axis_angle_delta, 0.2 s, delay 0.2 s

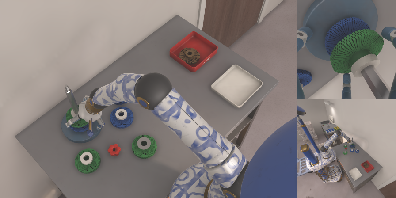R 681 113 74, 44 15 -89, 84 30 46, 122, tips 0 -68 147, 60 35 146, -60 35 147. Base. Camera -2 368 1232, 41 -36 -84, -70 -71 -3

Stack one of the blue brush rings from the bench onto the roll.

position: -0.4 0.0 0.1; gripper: 12.2; thumb: 0.0 -0.1 0.1; index: 0.0 -0.1 0.1; middle: 0.0 -0.1 0.0
base: 0.0 0.0 0.0
